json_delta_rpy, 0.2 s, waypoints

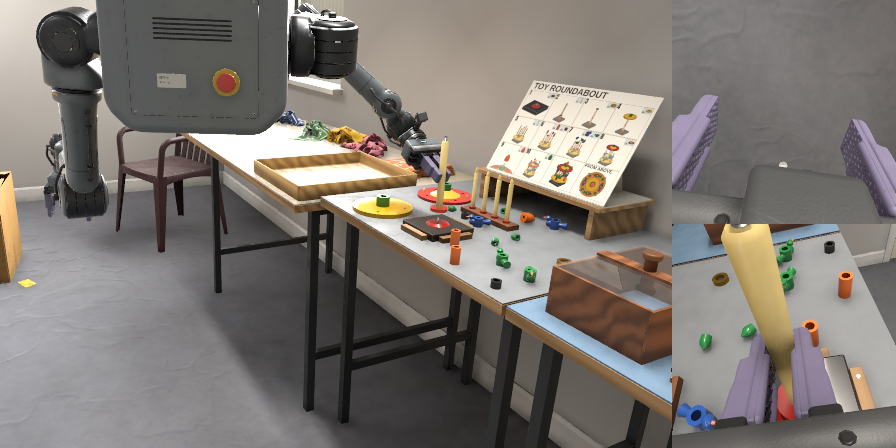R 251 -545 946, -82 -37 -44, -41 91 0, 16. L 479 454 754, 21 11 -97, 1 -99 -11, 94. Base. Camera -1173 -177 1300, 94 -7 -32, -6 -100 4

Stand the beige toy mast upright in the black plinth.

{"right": {"position": {"x": 0.8, "y": -0.5, "z": -16.6}, "grip": 0.00}, "left": {"position": {"x": 0.0, "y": -0.3, "z": -0.1}}, "base": {"forward": 0.0, "left": -0.3, "turn_left": 0.0}}
